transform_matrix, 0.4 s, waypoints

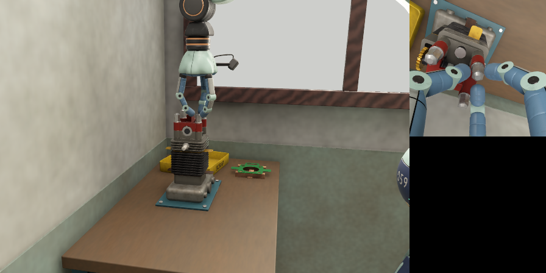R 560 -138 242, -1 0 -100, 31 95 -1, 19, tips 0 -18 146, 15 8 146, -15 9 146. Base. Camera 520 792 411, 2 -97 -25, -100 -3 1
matrix: -0.951 0.310 -0.011 0.560 0.310 0.951 -0.005 -0.138 0.009 -0.008 -1.000 0.242; gripper: 0.019; thumb: 0.000 -0.018 0.146; index: 0.015 0.008 0.146; middle: -0.015 0.009 0.146
base: 0.000 0.000 0.000

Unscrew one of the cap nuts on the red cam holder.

matrix: -0.331 0.944 -0.011 0.560 0.944 0.331 -0.001 -0.138 0.003 -0.011 -1.000 0.241; index: 0.015 0.009 0.146; middle: -0.014 0.009 0.146
